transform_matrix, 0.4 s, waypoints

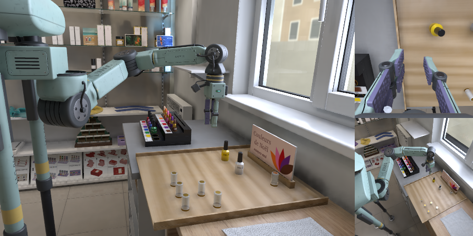R 719 93 146, -1 0 -100, 1 -100 0, 32. Base. Camera 390 -801 402, 21 95 -25, 98 -21 2
matrix: 1.000 0.009 -0.007 0.719 0.009 -1.000 -0.001 0.093 -0.007 0.000 -1.000 0.146; gripper: 0.032
base: 0.000 0.000 0.000

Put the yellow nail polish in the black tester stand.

matrix: 1.000 -0.002 -0.004 0.756 -0.002 -1.000 -0.001 0.041 -0.004 0.001 -1.000 0.122
